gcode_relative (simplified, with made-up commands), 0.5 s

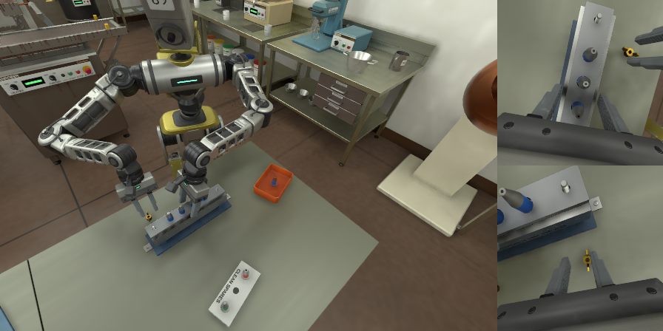R 462 -232 55, 33 9 -94, 24 -97 0, 34. L 515 -102 89, 11 -29 -95, -94 -35 0, 61. Base. Camera 969 -89 741, -63 27 -73, 35 94 4

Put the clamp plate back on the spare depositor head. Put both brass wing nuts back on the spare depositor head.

T2 G91 G1 X-0.6 Y0.2 Z10.3 A0.0 B0.0 C0.0 S63.8
